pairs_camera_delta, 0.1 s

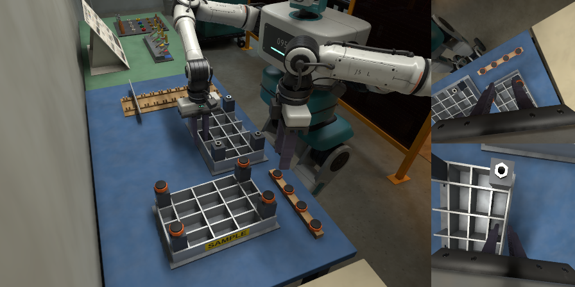R -53 -14 1030, 0 76 65, -93 23 -28, 24. L 163 31 730, 1 76 65, 1 65 -76, 48. Base. Camera 687, 0 -76 -64

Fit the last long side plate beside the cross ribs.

R: position x=+0 y=-7 z=-6 | L: position x=+0 y=+0 z=+0 | base forward=+0 left=+0 turn_left=+0.0
